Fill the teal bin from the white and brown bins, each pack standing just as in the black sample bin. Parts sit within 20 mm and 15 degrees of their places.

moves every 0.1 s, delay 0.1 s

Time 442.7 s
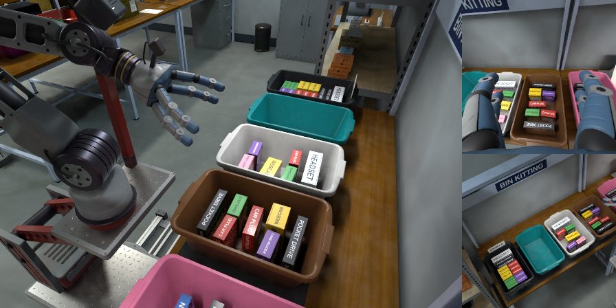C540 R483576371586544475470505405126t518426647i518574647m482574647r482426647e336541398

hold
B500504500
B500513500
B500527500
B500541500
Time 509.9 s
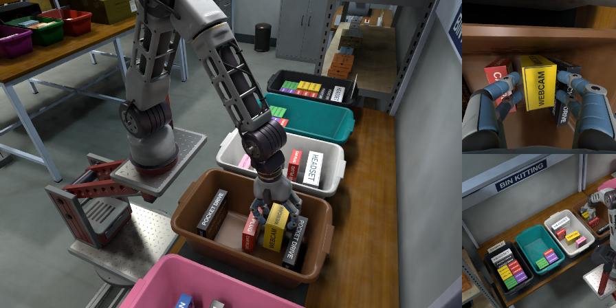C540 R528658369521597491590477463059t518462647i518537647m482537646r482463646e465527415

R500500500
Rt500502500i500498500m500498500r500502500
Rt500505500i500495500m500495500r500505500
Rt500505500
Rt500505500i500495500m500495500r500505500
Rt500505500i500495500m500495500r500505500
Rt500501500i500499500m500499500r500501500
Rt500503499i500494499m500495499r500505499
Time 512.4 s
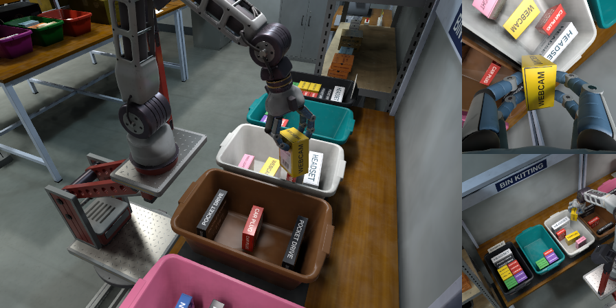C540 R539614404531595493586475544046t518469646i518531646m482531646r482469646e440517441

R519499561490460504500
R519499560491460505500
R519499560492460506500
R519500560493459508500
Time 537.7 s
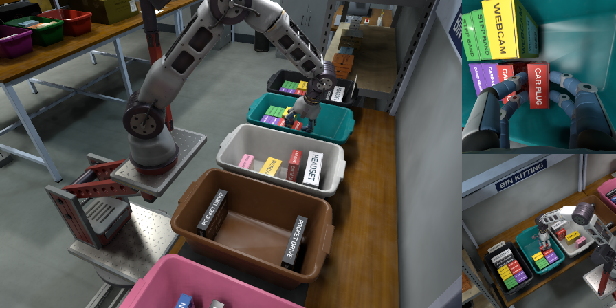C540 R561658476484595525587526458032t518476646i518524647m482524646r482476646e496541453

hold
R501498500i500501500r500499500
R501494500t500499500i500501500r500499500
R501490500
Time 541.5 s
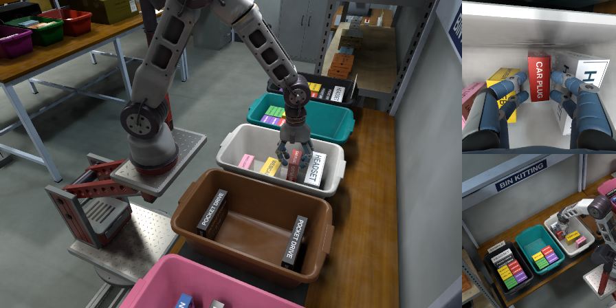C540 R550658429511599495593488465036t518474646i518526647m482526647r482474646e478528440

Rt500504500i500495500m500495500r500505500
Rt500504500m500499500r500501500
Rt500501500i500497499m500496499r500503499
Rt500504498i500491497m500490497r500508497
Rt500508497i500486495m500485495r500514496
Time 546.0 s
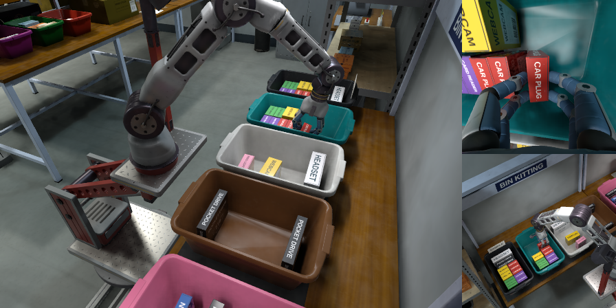C540 R568658470486599506589515457028t518477646i518521646m482521646r482477646e499543456

hold
Rt500507498i500492498m500491498r500511497
Rt500502499i500497499m500497499r500504499
Rt500499500i500501500m500501500r500499500
hold
Rt500499500i500501500r500499500
Rt500499500m500501500r500499500
Rt500498500i500502500m500502500r500498500
Rt500498500
Rt500499500i500501500
R501496499i500502500m500502500
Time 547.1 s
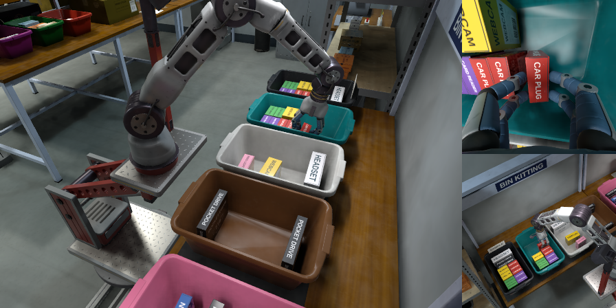C540 R568659470486599506589515457034t518474646i518524646m482524646r482474647e499543456

R501491499
R502487499
R501485499i500501500
R499477498499504499500
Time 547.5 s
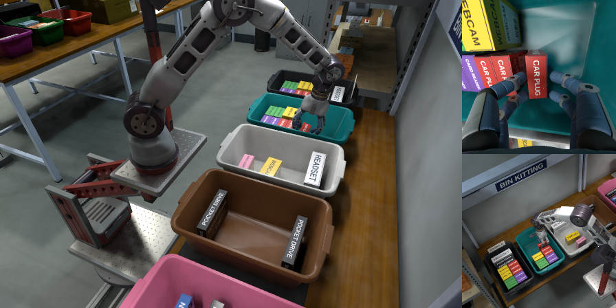C540 R568656470486599506589515457037t518473646i518526646m482526646r482474647e498542455

R495469495498510497500
R489466487497523493500
R482469479496536489500
R477478474497543486500
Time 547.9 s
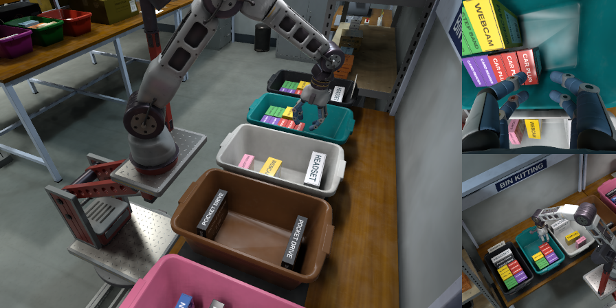C540 R566645467492600506582510443037t518473646i518526646m482526646r482474647e490536454

R477489474499546486500
R477496473502547487500
R477497472505547488500
R476498471508547490500
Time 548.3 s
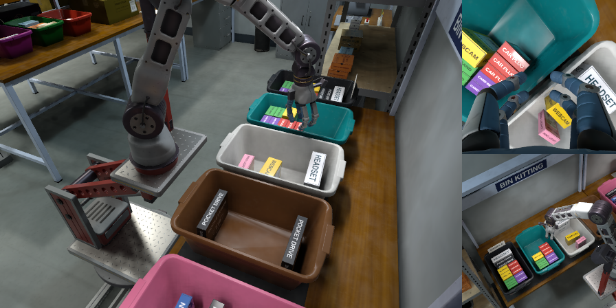C540 R558639456514599502532497405037t518473646i518526646m482526646r482474647e470525449

R476499471510547492500
R476500471513547496500
R477500471515547499500
R478501470516547502500
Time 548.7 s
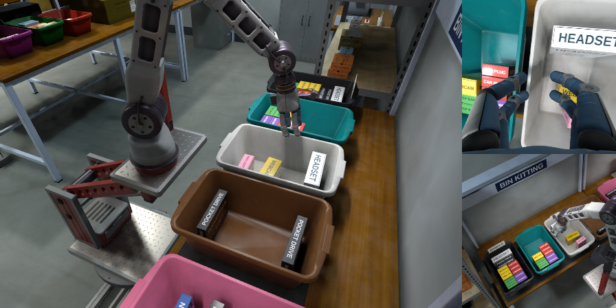C540 R548638445527596502467511406037t518473646i518526646m482526646r482474647e456520445

R477501470516546505500
R477502470517545510500
R479502471517545513500
R480505471516545516500
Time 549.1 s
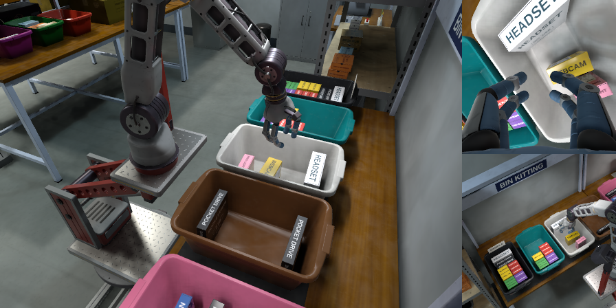C540 R538638433523597508416524451037t518473646i518526646m482526646r482474647e451518442

R479509472514544518500
R481519474512541519500
R485527478509536517500
R491529486505525512500
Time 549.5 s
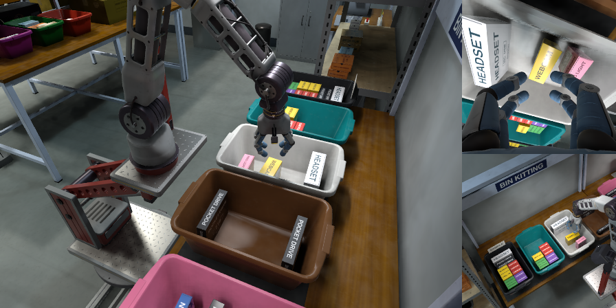C540 R529642422508598519401505514037t518473646i518526646m482526646r482474647e456520435

R495523494502513506500
R498514498500505502500
R499507499
R500502500500500500500
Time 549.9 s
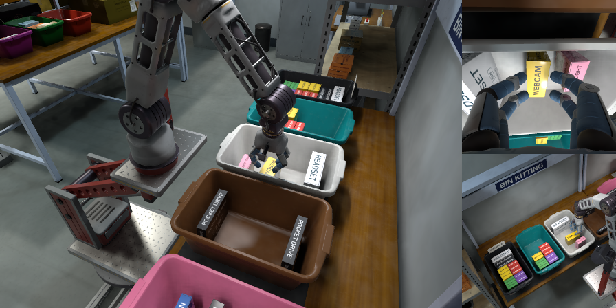C540 R526652418502597523408493538037t518473646i518526646m482526646r482474647e464523430

hold
hold
R500500500
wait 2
R500503500t500496500i500504500m500504500r500496500
R500505500t500493500i500508500m500508500r500492500
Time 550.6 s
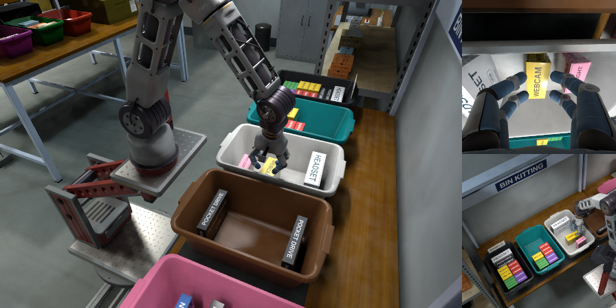C540 R526652418502597523408493538037t518473646i518526646m482526646r482474647e465524430

R500506500t500490500i500510500m500510500r500490500
R500506500
R500506500
R500507500
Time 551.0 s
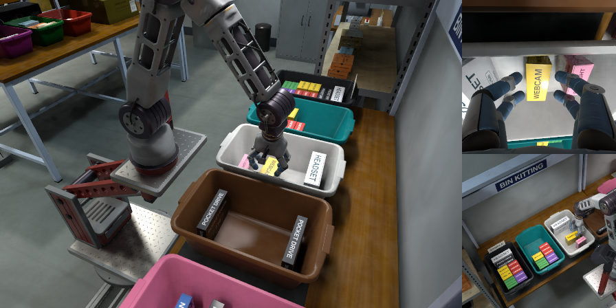C540 R526655418502597523408493538054t518464646i518535646m482535647r482465647e466524429

R500511500
R500516499
R500517500500499500500
R500515500
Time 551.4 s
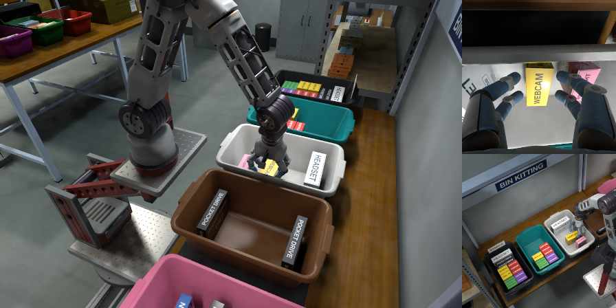C540 R526659418502597523408493538057t518463646i518536646m482536646r482464647e469526428

R500512500
R500510500
R500506500
hold
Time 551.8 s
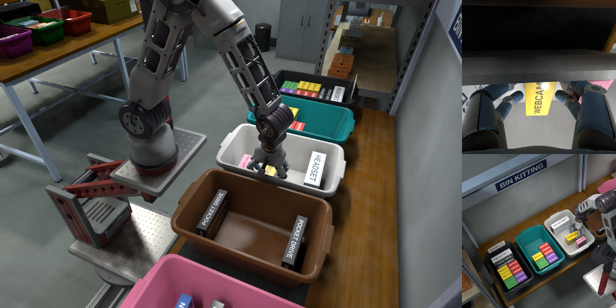C540 R526665418502597523407493537057t518463646i518536646m482536646r482464647e473528426

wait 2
Rt500503500i500497500m500497500r500504500
Rt500505500i500495500m500495500r500505500
Rr500505500
Rt500505500i500495500m500495500r500505500
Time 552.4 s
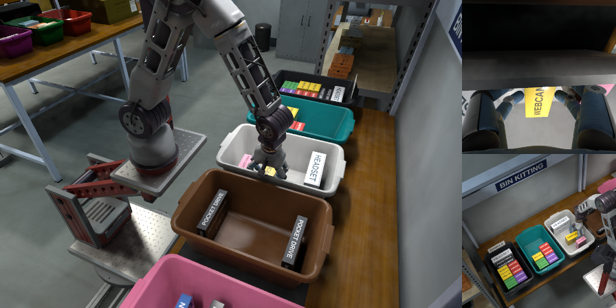C540 R526665418502597523407493537054t518465646i518535646m482535647r482466647e474528426

Rt500505500i500501500m500495500r500501500
Rt500501500i500498500m500498500r500503500
Rt500503499i500492498m500493498r500508498
Rt500507498i500486497m500488497r500514497
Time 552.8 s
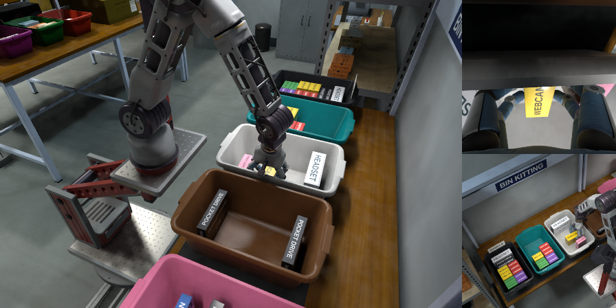C540 R526665418502597523407493537049t518469646i518534647m482531647r482467647e474528426

R500495500t500508498i500485497m500487497r500515497
R500484500500499500500i500487498
R500469500500498500500r500514497
R500455500500497499500
